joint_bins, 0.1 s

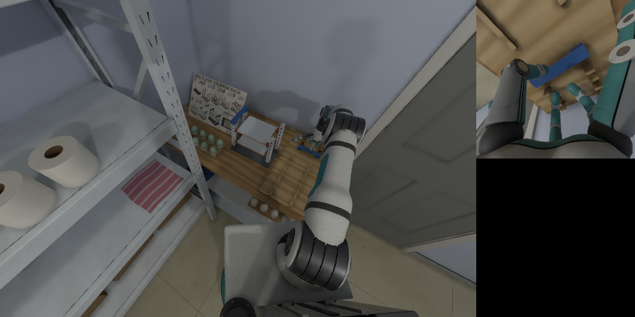R joints 27 74 53 0 53 10, 682 -315 82, -1 0 -100, 81 -59 0, 46, tips 0 -31 146, 112 -36 129, 18 25 146, -18 25 147, -112 -36 130. Torso joints 857. Base. Camera 15 180 952, 57 -3 -82, -6 -100 0

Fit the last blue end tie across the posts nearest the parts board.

128 131 126 128 128 128 74 128 128 128 128 128 128 128 128 128 128 128 128 128 128 128 128 128 128 128
